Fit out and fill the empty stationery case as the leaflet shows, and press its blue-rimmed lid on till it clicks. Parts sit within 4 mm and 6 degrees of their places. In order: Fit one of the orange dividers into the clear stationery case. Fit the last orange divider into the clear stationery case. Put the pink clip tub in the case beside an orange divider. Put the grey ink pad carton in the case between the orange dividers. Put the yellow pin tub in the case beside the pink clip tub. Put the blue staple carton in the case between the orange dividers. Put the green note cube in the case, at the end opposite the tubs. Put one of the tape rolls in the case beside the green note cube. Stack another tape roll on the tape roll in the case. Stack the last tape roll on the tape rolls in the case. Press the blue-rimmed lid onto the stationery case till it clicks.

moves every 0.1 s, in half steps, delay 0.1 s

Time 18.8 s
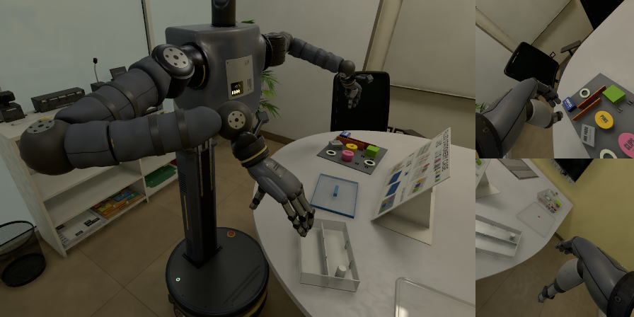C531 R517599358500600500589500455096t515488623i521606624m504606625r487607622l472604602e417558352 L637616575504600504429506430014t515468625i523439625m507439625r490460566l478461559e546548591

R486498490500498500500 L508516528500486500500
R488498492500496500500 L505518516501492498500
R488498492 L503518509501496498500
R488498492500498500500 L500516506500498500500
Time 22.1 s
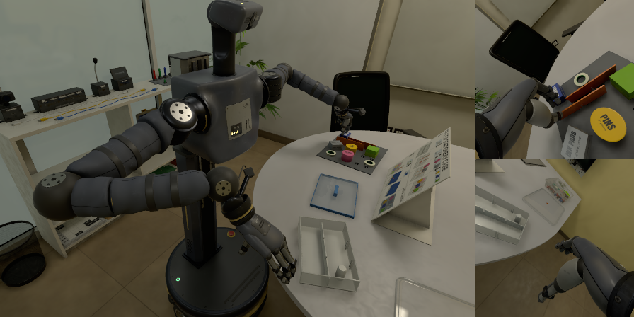C531 R513633356500600500591500458096t515488623i521606624m504606625r487607622l472604602e410587354 L638657581504600505437506422014t515468625i523439625m507439625r490460566l478461559e551583590

L499532502t500494499i500503500m500504500
L500526500i500504500
R500500500 L500516500t500494500i500504500m500505500
L500508500t500496500i500504500m500505500
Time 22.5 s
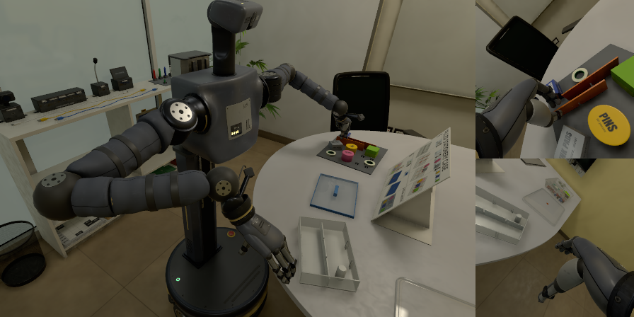C531 R513633356500600500591500458096t515488623i521606624m504606625r487607622l472604602e410587354 L638664582504600505438506422006t515463624i523442625m507442625r490460566l478461559e553583589

L500504500t500496500i500504500m500505500
Lt500495500i500504500m499505500
Lt500501500i500505500m499500500
Lt500495498i500501499m499502498r500500499
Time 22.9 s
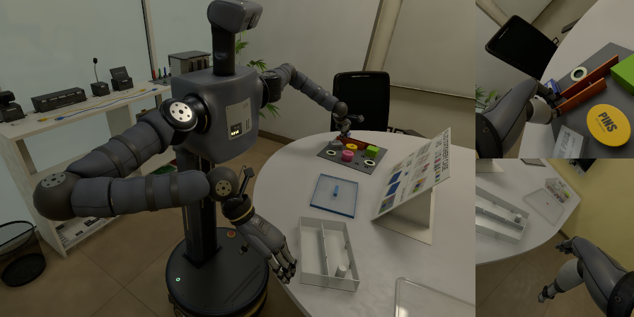C531 R513633356500600500591500458096t515488623i521606624m504606625r487607622l472604602e410587354 L638664582504600505438506422000t515461625i524446626m506446626r490460566l478461559e554583589

Lt501490496i499502498m500504497r500500497l501499498
Lt501486495i499503498m500505498
Li499505498r500500497l501499497
L500490500t501489496r500500497
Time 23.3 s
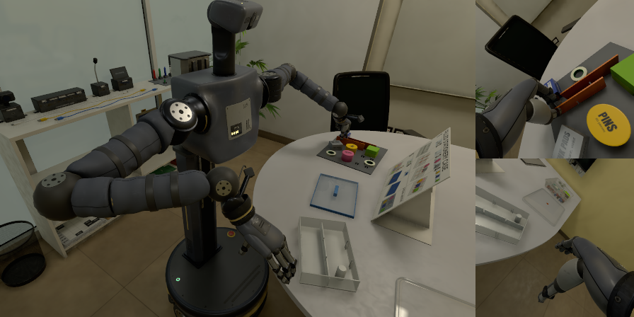C531 R513633356500600500591500458096t515488623i521606624m504606625r487607622l472604602e410587354 L638664582504600505438506422000t515459624i524445625m506446625r490460564l479461557e554583589

L500472500m499506497r500500497l501500498
L500452500r500500497l500500498e484502505
L501436498500498500500e477504508
L496430486500506500500r500499497l500500498
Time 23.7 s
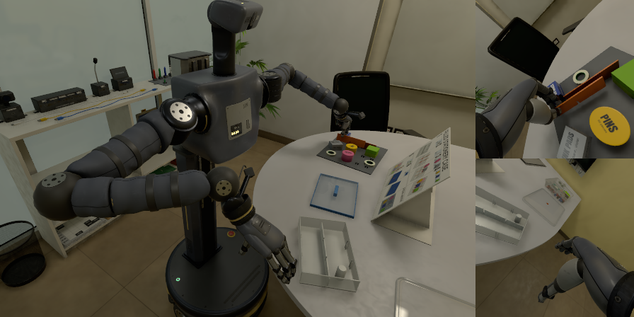C531 R513633356500600500591500458096t515488623i521606624m504606625r487607622l472604602e410587354 L639657582503600505438506422000t515460624i524446625m506446625r490460560l479460554e550583590

L489432467502520501500
L481448446502528501500m500505498r500499498l500499498
L474472427500534500500
L473490417500536500500r500499498e482498505
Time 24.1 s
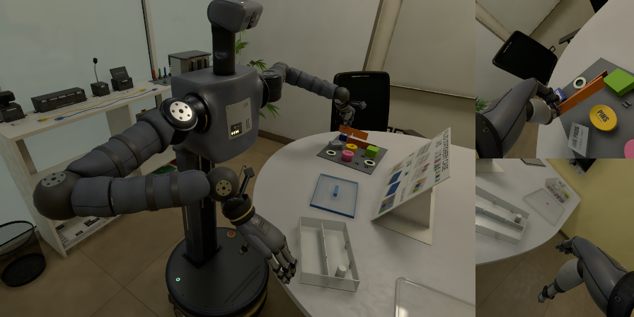C531 R513633356500600500591500458096t515488623i521606624m504606625r487607622l472604602e410587354 L635644573504600506427507433000t515460624i524446625m506446625r490459558l478460552e544581592

L472498412500536500500e489502503
L472502412501536498500r500499499l500499499e493500502
L472502414501536498500e501500498
L470500413500536500500e505500497
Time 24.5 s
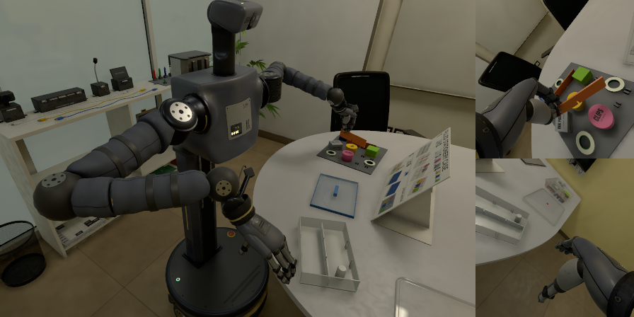C531 R513633356500600500591500458096t515488623i521606624m504606625r487607622l472604602e410587354 L629643554507600505411508456000t515459624i524446625m506446625r490458556l478459551e542581592

L470500412500536500500
L472500412500536500500
L472500414502536501500
L472500414502536501500
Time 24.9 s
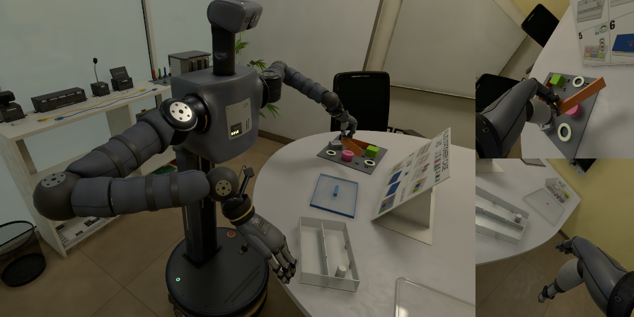C531 R513633356500600500591500458096t515488623i521606624m504606625r487607622l472604602e410587354 L622643535508600504402509482000t515459624i524446625m506446625r490458556l478458551e546580591

L472500414500536500500e530502490
L472500414500536500500e535504488
L472500414500536500500e543500484
L472500412500536500500e550498480
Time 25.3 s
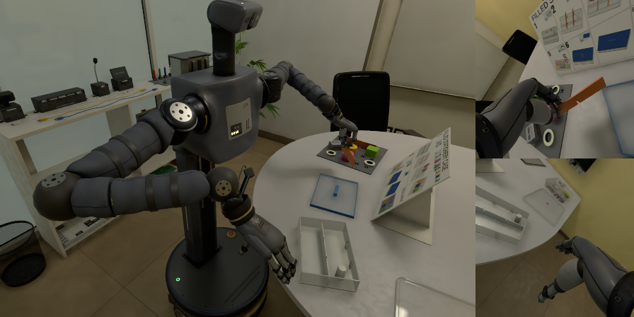C531 R513633356500600500591500458096t515488623i521606624m504606625r487607622l472604602e410587354 L616643515510599503401509510000t515459624i524446625m506446625r490458556l478458551e555580588

L470502412500536500500e553500476
L472500414500536500500
L472498414500536500500
L472500414500536500500i498506498r499499499
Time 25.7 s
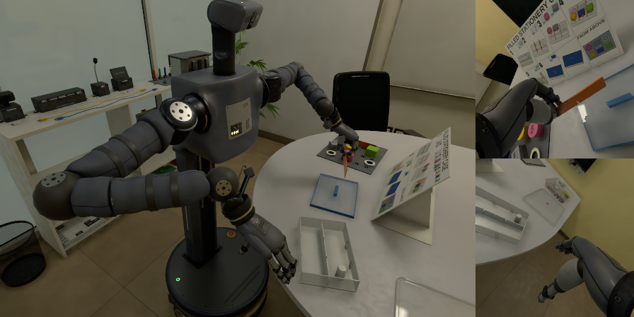C531 R513633356500600500591500458096t515488623i521606624m504606625r487607622l472604602e410586354 L609643496510599501407509536000t515459624i524446625m506446625r490458556l478458551e567580582

L472500412500536500500
L472500412500536500500
L472500414500536500500
L472500414500536500500
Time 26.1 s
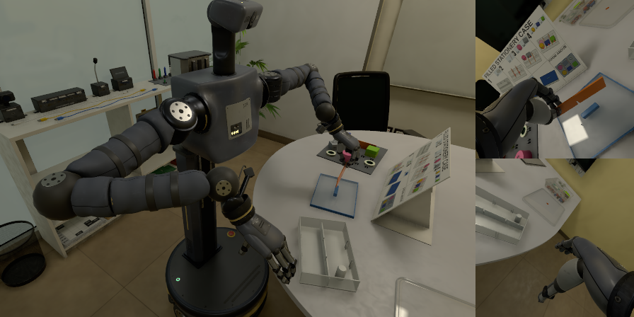C531 R513633356500600500591500458096t515488623i521606624m504606625r487607622l472604602e410587354 L603643477510599499421509561000t515460624i523446625m506446625r490457556l478458551e582579570

L472500414501536498500
L472500414501536498500
Re500502500 L470498413502538501500e552492426
L472498414502536501500e549488423
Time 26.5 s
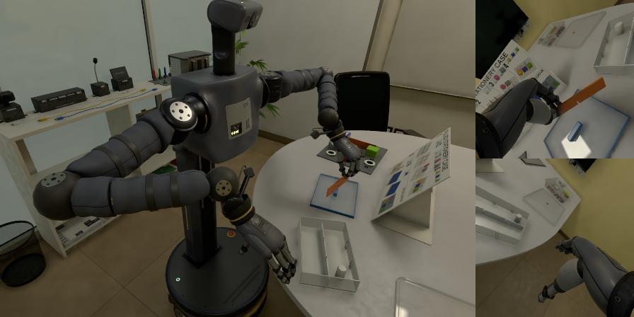C531 R513633356500600500591500458096t515488623i521606624m504606625r487607622l472604602e410587354 L596643457510599497441509580000t515460624i523446625m506446625r490457556l478458551e594579554

L472498414500536500500e543490421
L472500414500536500500e535492421
L472500414500536500500t500489497e531494419
L472500414500536500500e526488416
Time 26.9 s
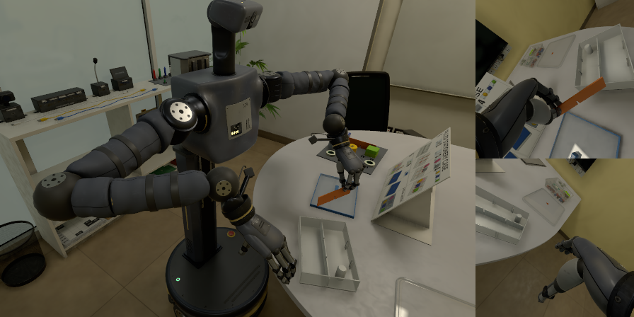C531 R513633356500600500591500458096t515488623i521606624m504606625r487607622l472604602e410587354 L590643438509599496465507594000t515460624i523446625m506446625r490457556l478458551e602577536

L472498414500536500500
L472498412500536500500
L472500412500536500500
L473506417498536499500
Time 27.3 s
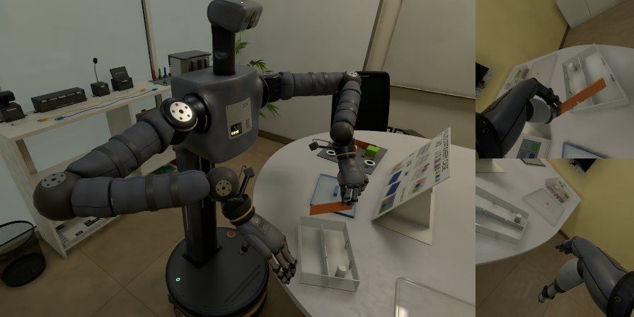C531 R513633356500600500591500458096t515488623i521606624m504606625r487607622l472604602e410587354 L583643419508600494493506600000t514460625i523446625m506446625r490457556l478458551e606574516

L476516422498534499500
L480526442500526500500e496496430
L490532470500514500500
L497528491
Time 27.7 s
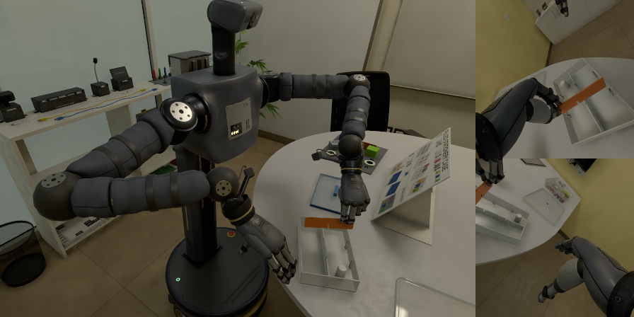C531 R513633355500600500591500458096t515488623i521606624m504606625r487607622l472604602e410587354 L578648404506600493515506599000t514460625i523446625m506446625r490457556l478458551e605574501

hold
hold
hold
hold
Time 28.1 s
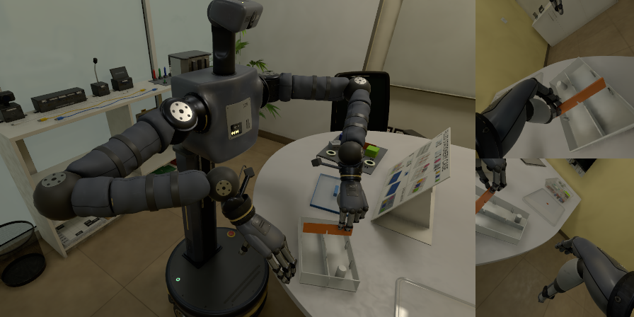C531 R513633356500600500591500458096t515488623i521606624m504606625r487607622l472604602e410587354 L578650403506599492516507599000t514460625i523446625m506446625r490457556l478458551e605575501

hold
hold
L500506500502502501500
L498512499504504501500
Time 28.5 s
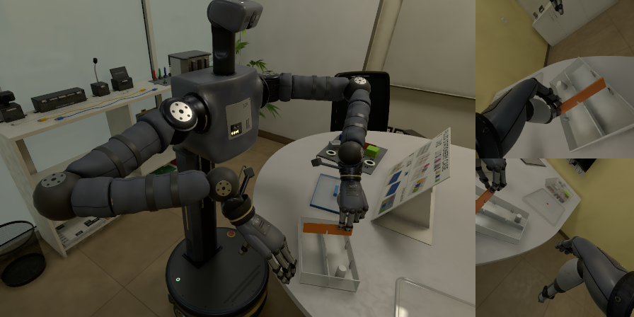C531 R513633356500600500591500458096t515488623i521606624m504606625r487607622l472604602e410587354 L578651403506600492516506599000t514460625i523446625m506446625r490457556l478458551e605575501

L496512499
L496508501
L496504501
L498504501499500502500
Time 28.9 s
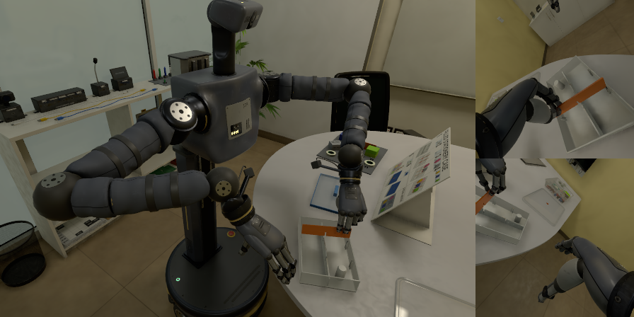C531 R513633355500600500591500458096t515488623i521606624m504606625r487607622l472604602e410587354 L577653403506600494517505598000t514460625i523446625m506446625r490457556l478458551e605576499

L500508500500500506500
L504510499501500509500
L506510500502500507500
L506510500501500504500
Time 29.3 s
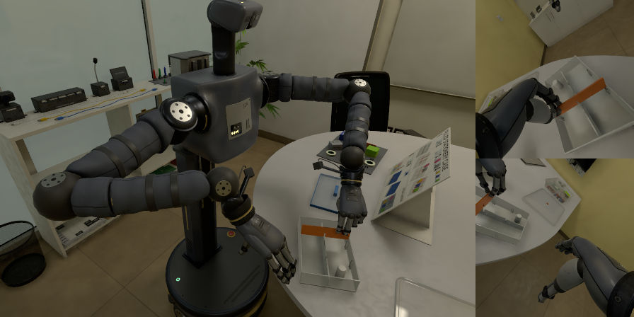C531 R513633355500600500591500458096t515488623i521606624m504606625r487607622l472604602e410587354 L577655403501600495517505598000t514460625i523446625m506446625r490457556l478458551e605577499

L502512501
L500514500499500502500
L500516500
L500514500
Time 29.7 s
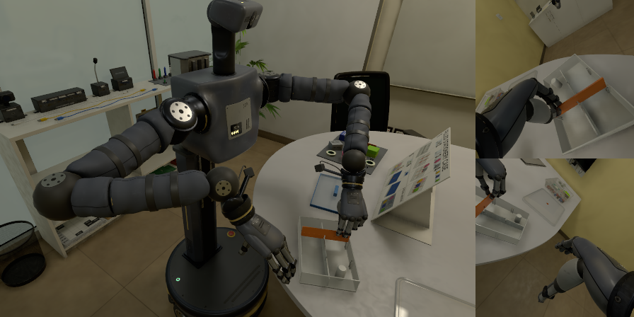C531 R513633356500600500591500458096t515488623i521606624m504606625r487607622l472604602e410587354 L578658403499600495517505598000t514460625i523446625m506446625r490457556l478458551e605579499

L500508500
hold
hold
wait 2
L500518500
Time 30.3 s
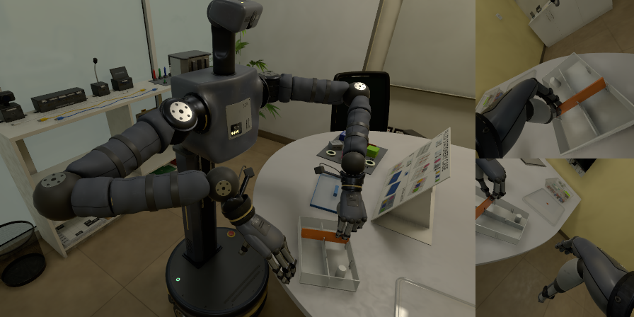C531 R513633356500600500591500458096t515488623i521606624m504606625r487607622l472604602e410587354 L578659403499600495517505598000t514460625i523446625m506446625r490457556l478458551e605579499

L500534500
L500530500
L500516500t500492497i499505498m500504498
L500506500t500497499i500502499m500501499
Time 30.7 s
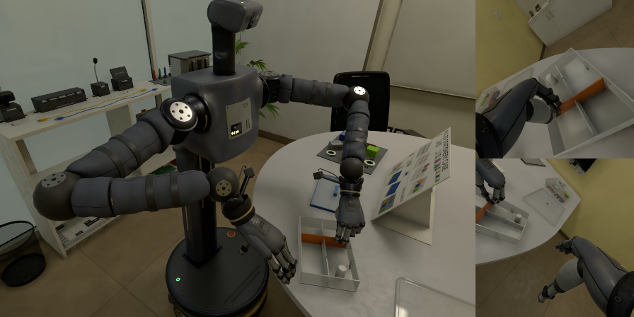C531 R513633355500600500591500458096t515488623i521606624m504606625r487607622l472604602e410587354 L578665403499600495517505598000t514460625i523446625m506446625r490457556l478458551e605583498

L499504502t500501500i500499500m500499500
Lt500502500i500497500m500498500
Lt500503500i500496500m500497500
Lt500504500i500496500m500496500
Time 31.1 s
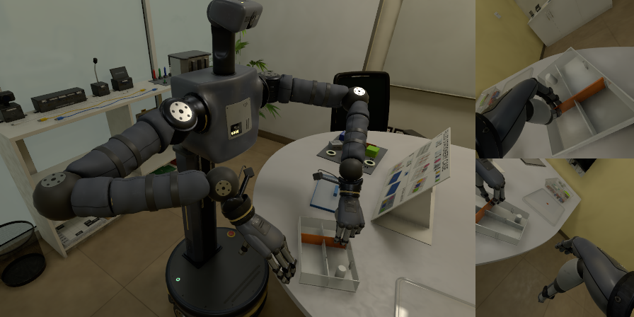C531 R513633355500600500591500458096t515488623i521606624m504606625r487607622l472604602e410587354 L578665403499600495517505598004t514462625i523443625m506444625r490457556l478458551e605584498

L500500500t500506500i500496500m500495500r500502504l501502504
L500500500r500501503l500501503
Lt501503500r500502506l501502506
Ll500500503
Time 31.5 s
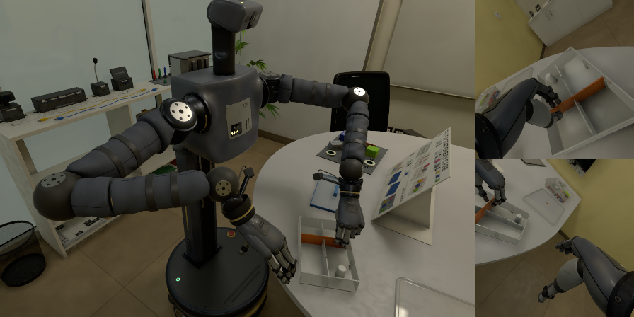C531 R513633356500600500591500458096t515488623i521606624m504606625r487607622l472604602e410587354 L578665403499600495517505598013t514467625i523440625m506439625r490458559l478460554e605584498

Lr500500502l500500503
Lr500500502l500500502
hold
L500496500r500500502
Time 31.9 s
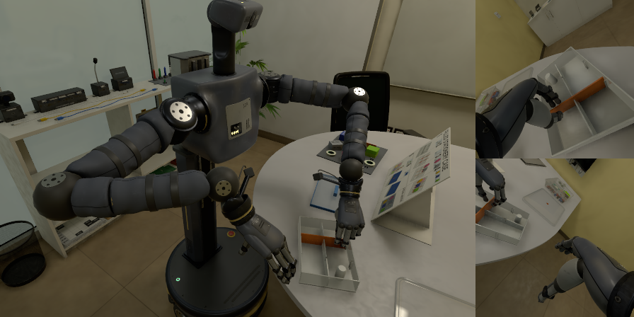C531 R513633356500600500591500458096t515488623i521606624m504606625r487607622l472604602e410587354 L578665403499600495517505598014t515468625i523439625m506439625r490459563l478460558e605584498

L500480500r500500502l501500501e501482498
L501462502500498500500r500500502e503472509
L506444514500488500500e505472531
L514436529500478500500e505474545
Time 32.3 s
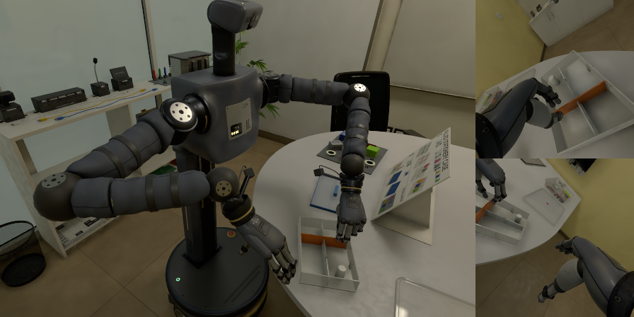C531 R513633355500600500591500458096t515488623i521606624m504606625r487607622l472604602e410587354 L578658404499600495513505599014t515468625i523439625m506439625r490459565l479460559e605579501

L527450550500470500500
L535472571500466500500
L541490579500464500500
L542498582500464500500
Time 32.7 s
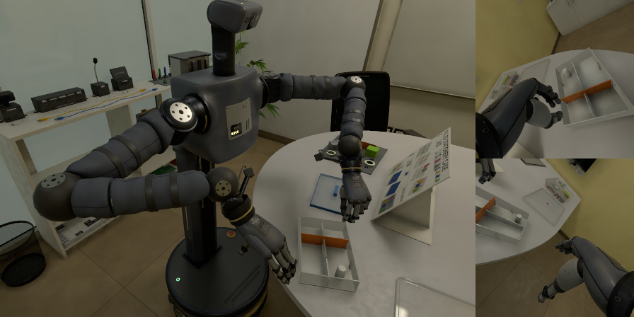C531 R513633356500600500591500458096t515488623i521606624m504606625r487607622l472604602e410587354 L586650418501600494488506599014t515468625i523439625m506439625r490459566l479460559e606578518

L542500582500464500500
L540500581502464501500e482502578
L540500581502464501500e479498577
L543500580501464498500e474502578
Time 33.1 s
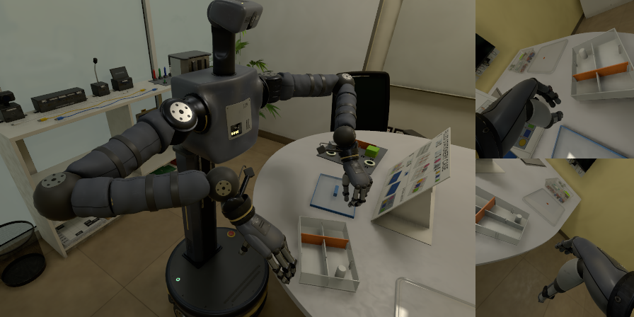C531 R513633356500600500591500458096t515488623i521606624m504606625r487607622l472604602e410587354 L595650436502600495461506592014t515468625i523439625m506439625r490459566l479460559e602580537

L542502582501464498500e470506572
L542500582500464500500e467500567
L540500581502464501500
L541500579502464501500
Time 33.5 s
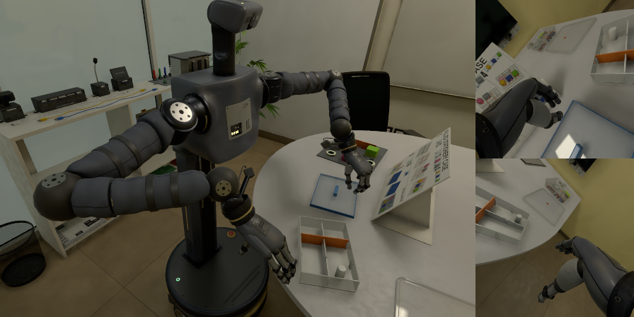C531 R513633356500600500591500458096t515488623i521606624m504606625r487607622l472604602e410587354 L605650454504600496437506578014t515468625i523439625m506439625r490459566l479460559e595580553

L543500580500464500500
L542500582500464500500
L540500581500464500500
L541500579502464501500
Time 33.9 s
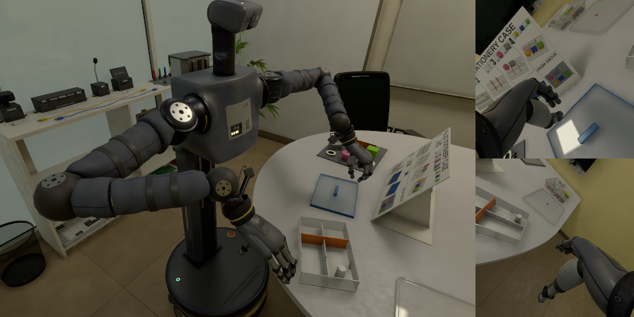C531 R513633356500600500591500458096t515488623i521606624m504606625r487607622l472604602e410587354 L614650472505600496418506557014t515468625i523439625m506439625r490459566l479460559e586580566

L543500580502464501500
L542500582501464498500
L542500582501464498500
L542500582500464500500
